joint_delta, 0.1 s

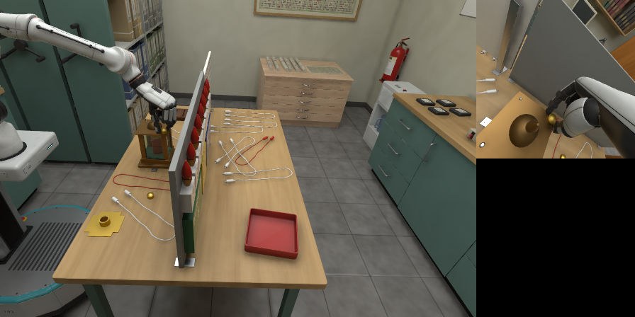R joints -2 20 90 -20 41 -4, 744 13 194, -3 -9 -100, 100 -1 -3, 0, tips 4 50 177, 40 80 178, 8 63 99, -14 58 88, -31 58 79. Torso joints 471. Base. Camera 993 -990 753, 5 82 -57, 100 -2 6

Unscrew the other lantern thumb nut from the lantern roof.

R501501500501499499507t504494500i496508500m500500500r500500499l500500500 B500500500
